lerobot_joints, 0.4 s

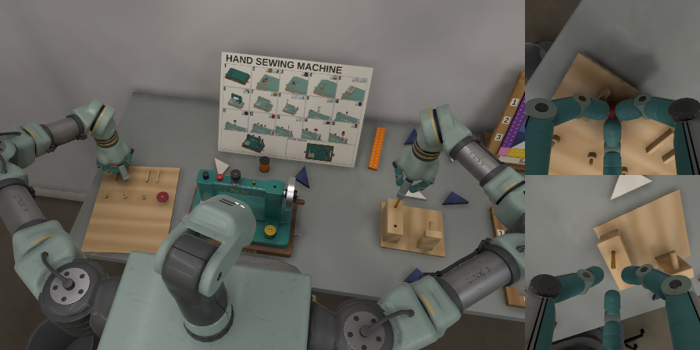R joints 94 61 -94 99 -123 108 -31, 486 -374 157, 0 0 -100, -82 -57 -1, 22, tips 0 -19 146, 17 10 146, -16 9 146. L joints 88 55 -112 83 -111 79 -13, 518 409 18, 0 1 -100, 95 -31 0, 9, tips 0 12 133, 11 -6 133, -11 -7 133. Torso joints 409. Base. Camera -129 -91 1047, 56 7 -83, 14 -99 1
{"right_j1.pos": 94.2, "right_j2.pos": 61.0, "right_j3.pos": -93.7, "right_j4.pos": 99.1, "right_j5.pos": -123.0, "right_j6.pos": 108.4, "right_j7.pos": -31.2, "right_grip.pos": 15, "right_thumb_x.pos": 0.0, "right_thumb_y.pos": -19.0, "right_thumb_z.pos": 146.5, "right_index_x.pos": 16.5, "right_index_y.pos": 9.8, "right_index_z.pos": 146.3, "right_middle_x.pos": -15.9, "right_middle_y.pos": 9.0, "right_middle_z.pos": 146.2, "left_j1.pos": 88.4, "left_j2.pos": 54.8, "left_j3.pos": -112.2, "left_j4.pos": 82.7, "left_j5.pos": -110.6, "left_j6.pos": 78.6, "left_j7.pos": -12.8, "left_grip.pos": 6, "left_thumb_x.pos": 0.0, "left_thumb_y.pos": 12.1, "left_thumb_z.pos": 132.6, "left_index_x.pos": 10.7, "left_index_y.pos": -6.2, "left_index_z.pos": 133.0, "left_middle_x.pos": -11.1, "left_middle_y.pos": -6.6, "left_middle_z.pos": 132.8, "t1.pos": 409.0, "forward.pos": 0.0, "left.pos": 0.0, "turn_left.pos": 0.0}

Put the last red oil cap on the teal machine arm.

{"right_j1.pos": 94.2, "right_j2.pos": 61.0, "right_j3.pos": -93.7, "right_j4.pos": 99.1, "right_j5.pos": -123.0, "right_j6.pos": 108.4, "right_j7.pos": -31.2, "right_grip.pos": 15, "right_thumb_x.pos": 0.0, "right_thumb_y.pos": -18.7, "right_thumb_z.pos": 146.5, "right_index_x.pos": 16.0, "right_index_y.pos": 9.5, "right_index_z.pos": 146.2, "right_middle_x.pos": -15.2, "right_middle_y.pos": 8.9, "right_middle_z.pos": 146.2, "left_j1.pos": 89.5, "left_j2.pos": 55.1, "left_j3.pos": -112.3, "left_j4.pos": 83.9, "left_j5.pos": -111.0, "left_j6.pos": 79.7, "left_j7.pos": -12.4, "left_grip.pos": 0, "left_thumb_x.pos": 0.0, "left_thumb_y.pos": 9.9, "left_thumb_z.pos": 130.4, "left_index_x.pos": 7.3, "left_index_y.pos": -3.7, "left_index_z.pos": 130.0, "left_middle_x.pos": -8.6, "left_middle_y.pos": -4.7, "left_middle_z.pos": 130.2, "t1.pos": 409.0, "forward.pos": 0.1, "left.pos": 0.0, "turn_left.pos": 0.0}
